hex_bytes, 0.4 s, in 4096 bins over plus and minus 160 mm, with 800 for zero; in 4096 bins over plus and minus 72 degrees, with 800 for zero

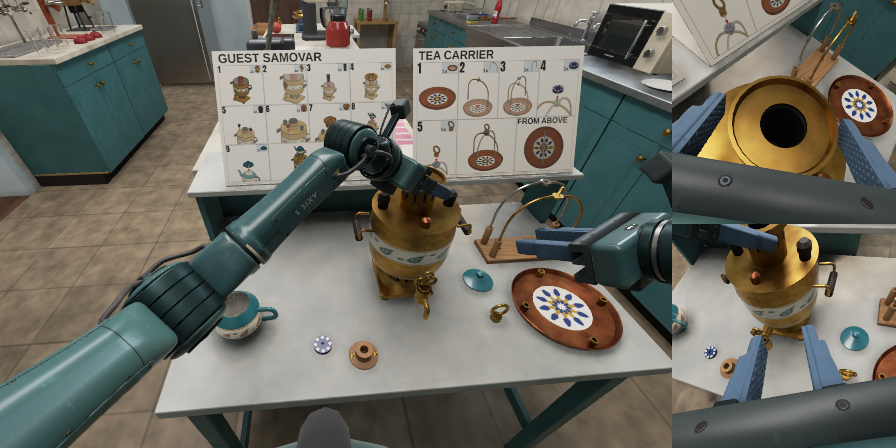R 281 299 317, -41 57 71, 87 -1 50, 34. L 162 315 504, 68 57 47, 57 -1 -82, 102. Base. Camera 1348, 0 64 76, 100 0 0

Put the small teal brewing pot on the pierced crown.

8B06789908827E17A854E89C7FD6B2800800800128800800800
